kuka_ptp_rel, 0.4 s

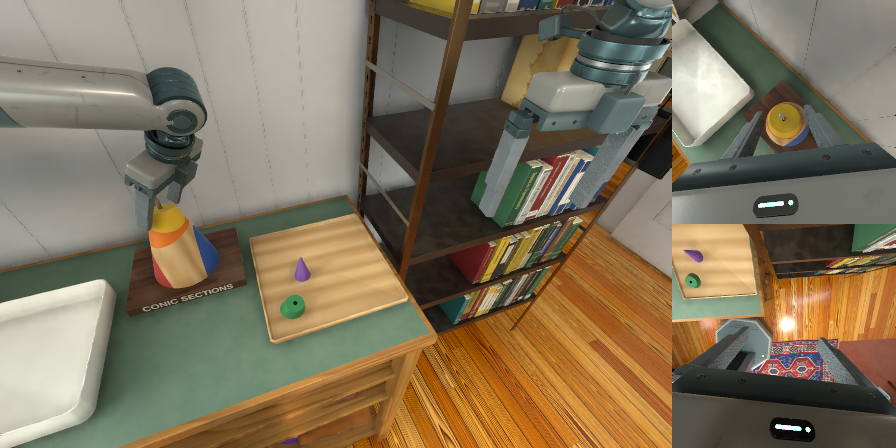R joints 121 63 -91 122 -64 105 -118, 466 -338 309, 0 -1 -100, 0 -100 1, 128. L joints 113 31 -114 102 84 -94 133, 679 265 186, 21 45 -87, 91 -41 1, 75. Torso joints 624. Base. Camera 165 -13 577, 73 -10 -67, -14 -99 0

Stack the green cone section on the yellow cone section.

L: PTP_REL {A1 0.28, A2 -3.51, A3 3.79, A4 4.57, A5 3.95, A6 -1.42, A7 4.69}
L: GRIP(71.8)
